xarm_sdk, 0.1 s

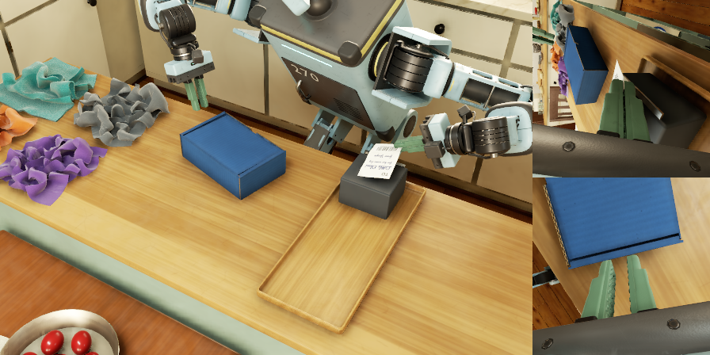R 465 -103 120, 7 33 -94, 99 -11 3, 14. L 274 364 119, 18 -86 -47, -10 46 -88, 0. Base. Camera 1298 907 987, -55 -52 -65, -68 73 -1
right.set_servo_cartesian([464.9, -103.1, 119.9, 178.0, -19.7, 84.6])
right.set_gripper_position(111)
left.set_servo_cartesian([273.6, 364.4, 118.7, -118.3, 0.0, -168.3])
left.set_gripper_position(0)
base.move(0.0, 0.0, 0.0)

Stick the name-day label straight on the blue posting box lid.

right.set_servo_cartesian([464.8, -103.4, 120.0, 178.0, -19.7, 84.6])
left.set_servo_cartesian([283.7, 344.8, 158.7, -118.3, 0.0, -169.3])
base.move(0.1, 0.0, 0.0)
